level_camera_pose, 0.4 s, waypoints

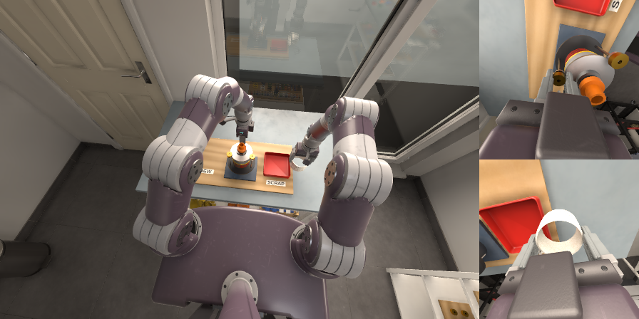R 303 782 439, 0 100 0, 99 0 -13, 84. L 16 690 504, 1 100 0, -13 1 -99, 24. Base. Head 7 60. Camera 885, 0 87 49, 100 0 0
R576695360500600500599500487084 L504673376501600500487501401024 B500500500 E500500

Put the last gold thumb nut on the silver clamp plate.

R576695360500600500599500488074 L504673376501600501411501454000 B500499500
